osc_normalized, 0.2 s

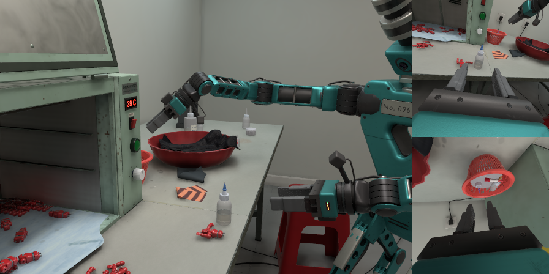R 654 -479 926, 71 -26 -66, 35 94 0, 30. L 534 4 842, 57 -80 -21, -81 -58 0, 56. Camera 1035 559 1150, -47 -85 -23, -88 48 1

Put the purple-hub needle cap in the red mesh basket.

[-0.121, 0.051, 0.095, 0.000, 0.000, 0.000, 0.37, 0.000, 0.000, 0.000, 0.000, 0.000, 0.000, -0.19]
